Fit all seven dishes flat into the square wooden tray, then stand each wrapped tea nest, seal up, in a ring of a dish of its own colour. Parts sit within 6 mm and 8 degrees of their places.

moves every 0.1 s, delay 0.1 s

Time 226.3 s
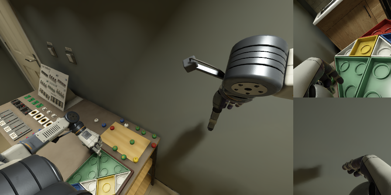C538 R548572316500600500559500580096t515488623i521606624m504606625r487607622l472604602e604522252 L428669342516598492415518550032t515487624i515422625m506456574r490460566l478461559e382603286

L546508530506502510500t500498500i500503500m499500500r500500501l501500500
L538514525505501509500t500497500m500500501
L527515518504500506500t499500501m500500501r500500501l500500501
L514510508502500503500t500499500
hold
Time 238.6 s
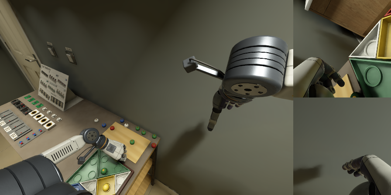C538 R548572316500600500559500580096t515488623i521606624m504606625r487607622l472604602e604522252 L461674338518592534412500548021t515478624i515428625m507457574r490459565l479460559e383609275

Lr500501501
L500499500
hold
hold
hold
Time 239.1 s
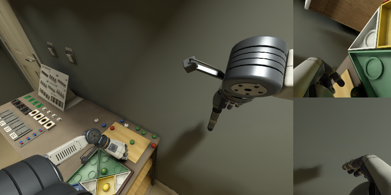C538 R548572316500600500559500580096t515488623i521606624m504606625r487607622l472604602e604522252 L462676340520591536412500548021t515478624i515428625m507457574r490460566l478461560e385611275

L500509500t500503500i500497500
L499518500
L500519500
L500513500
L500507500
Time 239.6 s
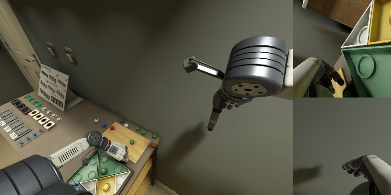C538 R548572316500600500559500580096t515488623i521606624m504606625r487607622l472604602e604522252 L462682341520591536412500548025t514481624i515425625m507457574r490460566l478461560e387614275

hold
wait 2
Lt500494500i500504500
L500501500
L500502500i500504500
Lt500496500i500504500
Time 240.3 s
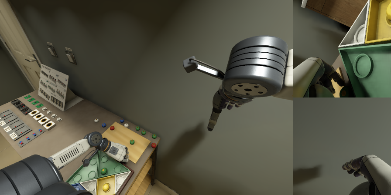C538 R548572316500600500559500580096t515488623i521606624m504606625r487607622l472604602e604522252 L462683340520591536412500548020t515477624i515428625m507457574r490460566l478461560e388614275

L500501500i500504500
Li500504500
L500497500t502485496i502515496m500500499r500500499l500500499
L500492500t504469488i505529488m500500497r500500497l501500497
L500482500t505462483i506535483
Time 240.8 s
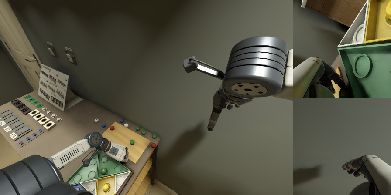C538 R548572316500600500559500580096t515488623i521606624m504606625r487607622l472604602e604522252 L462683340520591536412500548014t515473624i515433625m507457574r490460566l478461559e388614275

L499475499500498500500t504466485i504533485m500500497r500500497l501499497
L493475496498491501500t505464484i503535483m500500497r500500497l501499497
L486480491496483502500t506467486i504533486m500500497
L479485486493475502500t505472489i504528489m500500497r500500497l500500498e487489469
L475487483491469502500t504477492i504522493m500500497l500500498e490491459
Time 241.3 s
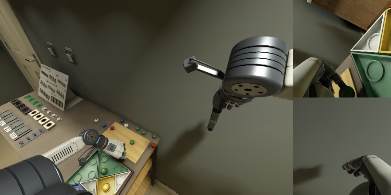C538 R548572316500600500559500580096t515488623i521606624m504606625r487607622l472604602e604522252 L459673339515592536407500538012t515471624i515433625m507456568r491460561l479460555e382609272

L472491483490466501500t501484495i502516495m500500497r500499497l500500498e495495454
L471494483490465501500t501487497i501513497m500500497l500499498
L471498483490464499500t501490497i501511497r499499498
L471499483491465498500t501491498i501509498m500499498
L470501482491465497500r499499499l500499499
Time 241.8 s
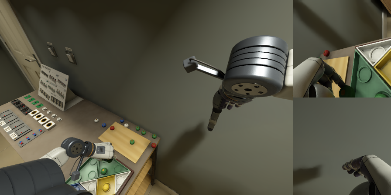C538 R548572316500600500559500580096t515488623i521606624m504606625r487607622l472604602e604522252 L445669330496597523402500482013t516472624i516433625m507456564r490459557l479460552e380606250

L469502483491465496500t501486496i502514496r500498499
L469506483491465495500t501482495i502518495e526508453
L470509483492466494500
L475510485494472494500t501478493i503521493
L481509488496478496500t501480494i503519494
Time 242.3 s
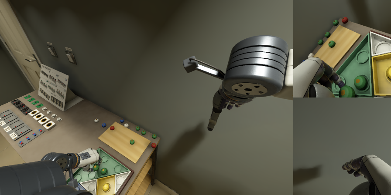C538 R548572316500600500559500580096t515488623i521606624m504606625r487607622l472604602e604522252 L429671321496600504430500428013t516472624i515433625m507455563r490457556l478459551e391609226

L489506494498488498500t501482495i503518495
Lt501483495i503517495
Lt501484496i503515496
Lt501486496i502514496
hold
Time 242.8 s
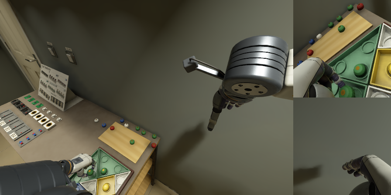C538 R548572316500600500559500580096t515488623i521606624m504606625r487607622l472604602e604522252 L424674318500600500446500416013t515472624i515433625m507455563r490457556l478459551e396610220

L500504500t501487497i502513497
L500512500
L499517500500499500500t500488497i502512497
L499515500t500489497i501511497
L500509500t500490497i501510497
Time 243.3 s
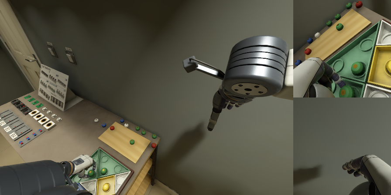C538 R548572316500600500559500580096t515488623i521606624m504606625r487607622l472604602e604522252 L424677318500600500446500416013t515472624i516433625m507455563r490457556l478459551e397611220

Lt501491498
L500501499t501490498
Lt501485496i502515496
Lt502480494i503519494
Lt501485496i502515496
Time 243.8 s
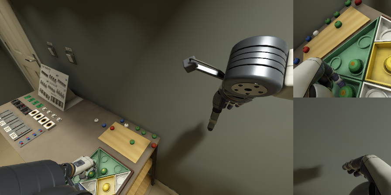C538 R548572316500600500559500580096t515488623i521606624m504606625r487607622l472604602e604522252 L424680318500600500447500415014t515473624i515433625m507455563r490457556l478459551e397612220

L499501500t500495499i500505499
L499501501t500502500i500499500
L499501501t500504500i500497500
L499500501
L499499501
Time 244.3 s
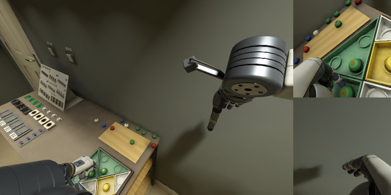C538 R548572316500600500559500580096t515488623i521606624m504606625r487607622l472604602e604522252 L424680318500600500447500415017t515475624i515431625m507455563r490457556l478459551e397612220

L499497501t500502500m500501504r500501502l500501502
L499488500m500501506r500501504l500502505
L501479501i500499500m500500506l500501504
L509479509m499500506r500501506
L519484519m499500505l500500502
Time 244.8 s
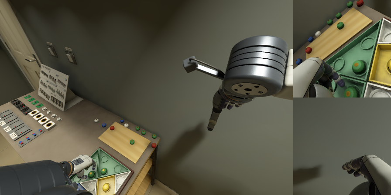C538 R548572316500600500559500580096t515488623i521606624m504606625r487607622l472604602e604522252 L423676318500600500447500415020t515477624i515429625m507456568r490458560l478460555e396610220

L530488529m500500504r500501504
L536490536m500500502e512531536
L539493539r500500502l501500502e516533542
L540495539m500500501e518531545
L540497538r500500501e520527545
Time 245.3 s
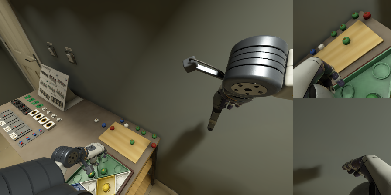C538 R548572316500600500559500580096t515488623i521606624m504606625r487607622l472604602e604522252 L438670332500600500447500415020t515478624i515428625m506457574r490459565l478460557e400622235

L540499538l500500501
L540501539
L539503539
L540507539501499500500l500501501
L538511538
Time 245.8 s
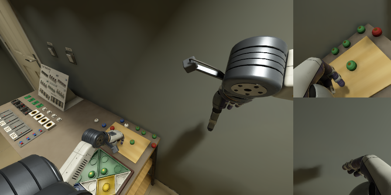C538 R548572316500600500559500580096t515488623i521606624m504606625r487607622l472604602e604522252 L458670351500600500447500415020t515478624i515428625m506457574r490459566l478460559e411633258

L533513531
L525513523
L514509513
hold
hold
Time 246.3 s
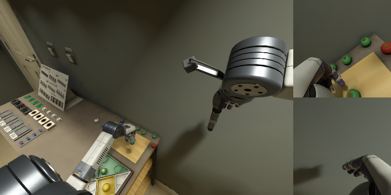C538 R548572316500600500559500580096t515488623i521606624m504606625r487607622l472604602e604522252 L472675365499600500447500415020t515478624i515428625m506457574r490459566l478461560e423637272

hold
hold
L500509500t500504500i499497500
L499517499
L499518499499500499500
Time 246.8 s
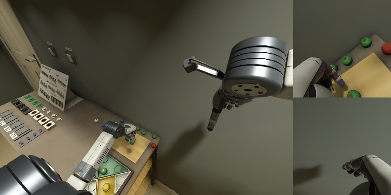C538 R548572316500600500559500580096t515488623i521606624m504606625r487607622l472604602e604522252 L472676366500600501447500415021t515478624i515428625m506457574r490459566l478461560e424637272

L500513499i500499500
L500506500500500500500
hold
L500500500
hold
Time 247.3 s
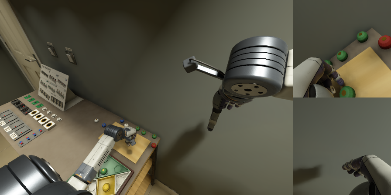C538 R548572316500600500559500580096t515488623i521606624m504606625r487607622l472604602e604522252 L472682365500600500447500415026t514481624i515425625m506457574r490459566l478461560e424638271

hold
L500501500t500495500i500505500
L500502500
Lt500495500i500505500
Lt500496500i500505500
L500497500t500497500
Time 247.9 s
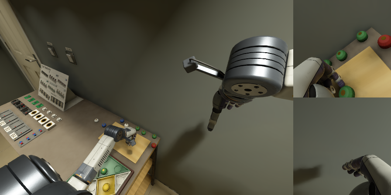C538 R548572316500600500559500580096t515488623i521606624m504606625r487607622l472604602e604522252 L472683365500600500447500415018t515476624i515430625m506457574r490459566l478461560e424638271

L500492500i500504499e502501500
L500483501t502481495i503519494m500500498r500500498l501499498
L499475499t504467487i506532486m500500497r500500497
L489476494500499500500t504467487i505530487m500500497l501500497
L478482487500498500500t503469488m500500497r500500497l501500497
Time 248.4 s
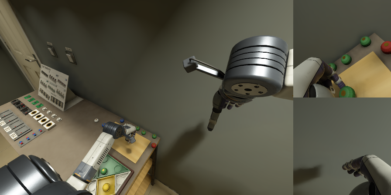C538 R548572316500600500559500580096t515488623i521606624m504606625r487607622l472604602e604522252 L472675365500600500447500415012t515473624i515434625m506456572r490459564l479460558e424638272

L466487480500497500500m500500497r500500497
L458488475500496500500t503473490i504527489m500500497r500500497l500500498
L454492472500496500500t502477493i502523492m500500497r500500497l500500498
L454496472499496500500t502481494i499520493m500500497l500500498e476488463
L455499473499496500500t505482495m500500497r500499497l500499498e479487463
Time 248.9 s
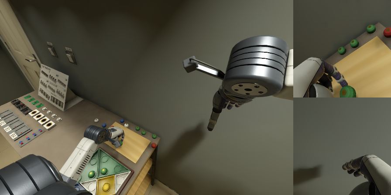C538 R548572316500600500559500580096t515488623i521606624m504606625r487607622l472604602e604522252 L453669354500600500453500412012t513472624i518434625m506456567r490460560l479460554e412634260

L455501474500496500500t505485496i502516496m500500497l500499498e481485463
L454503473500496500500t503488497i502512497e482482463
L455505473500496500500t501490498i502510498m500499498r499499498l500499499e485481464
L459507475500497500500t499491498i501509498e488482469
L464510479500497500500t499490498i501510498m500499499r499499499l500499499
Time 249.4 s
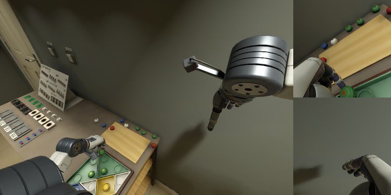C538 R548572316500600500559500580096t515488623i521606624m504606625r487607622l472604602e604522252 L430670341501600500459500409014t516474624i515434625m507456563r490458556l478459551e402626241

L474510484r500499499
L483509490499498501500t500491498i501509498
L491511495t501493498i501507498r500499500
L497516498t501495499i501505499m500500501r500500501l500500501
L500516500t500497499i501504499m500500502r500500502l501501502
